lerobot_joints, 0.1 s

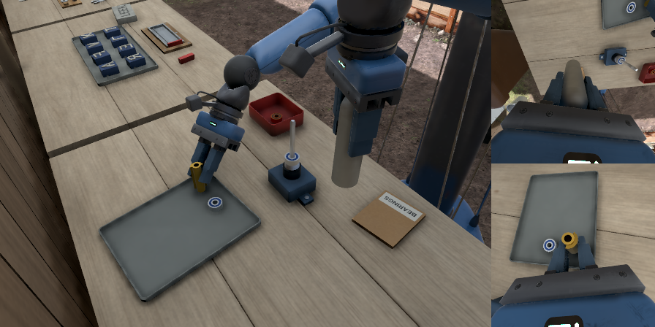R joints 13 16 64 18 -37 155, 665 -310 48, 71 2 -71, 3 -100 0, 22. L joints -21 47 64 0 -111 166, 638 -5 274, -1 -1 -100, -59 -81 1, 37. Torso joints 818. Base. Camera 1015 163 591, -53 -52 -67, -65 76 -7
{"right_j1.pos": 13.1, "right_j2.pos": 15.6, "right_j3.pos": 63.7, "right_j4.pos": 17.8, "right_j5.pos": -36.6, "right_j6.pos": 154.9, "right_grip.pos": 23, "left_j1.pos": -21.4, "left_j2.pos": 46.8, "left_j3.pos": 63.8, "left_j4.pos": 0.5, "left_j5.pos": -110.9, "left_j6.pos": 165.6, "left_grip.pos": 40, "t1.pos": 818.2, "forward.pos": 0.0, "left.pos": 0.0, "turn_left.pos": 0.0}

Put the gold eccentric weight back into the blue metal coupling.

{"right_j1.pos": 13.1, "right_j2.pos": 13.2, "right_j3.pos": 74.4, "right_j4.pos": 16.0, "right_j5.pos": -44.8, "right_j6.pos": 157.1, "right_grip.pos": 1, "left_j1.pos": -21.5, "left_j2.pos": 46.5, "left_j3.pos": 64.6, "left_j4.pos": 0.5, "left_j5.pos": -111.3, "left_j6.pos": 165.6, "left_grip.pos": 29, "t1.pos": 818.5, "forward.pos": 0.1, "left.pos": 0.0, "turn_left.pos": 0.0}
